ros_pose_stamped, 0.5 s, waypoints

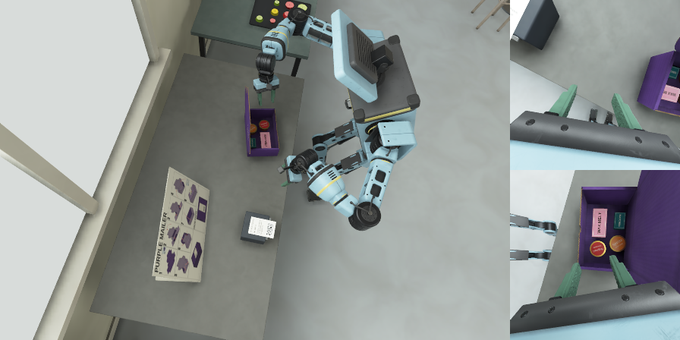R 515 -79 188, -10 34 -94, 97 26 0, 53. L 470 298 136, 30 -3 -95, 3 -100 4, 64. Base. Camera 765 807 1464, -12 -38 -92, -99 8 9
right_pose: {position: {x: 0.5151, y: -0.0790, z: 0.1884}, orientation: {x: -0.599, y: -0.781, z: -0.107, w: 0.143}}
right_gripper: {position: 0.0530}
left_pose: {position: {x: 0.4699, y: 0.2979, z: 0.1356}, orientation: {x: 0.989, y: 0.017, z: 0.149, w: 0.017}}
left_gripper: {position: 0.0645}
base: {forward: 0.0000, left: 0.0000, turn_left: 0.000}

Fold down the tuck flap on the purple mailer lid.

right_pose: {position: {x: 0.5890, y: -0.1629, z: 0.2527}, orientation: {x: -0.637, y: -0.733, z: -0.157, w: 0.178}}
right_gripper: {position: 0.0302}
left_pose: {position: {x: 0.5042, y: 0.2606, z: 0.1667}, orientation: {x: 0.969, y: 0.173, z: -0.039, w: 0.170}}
left_gripper: {position: 0.0305}
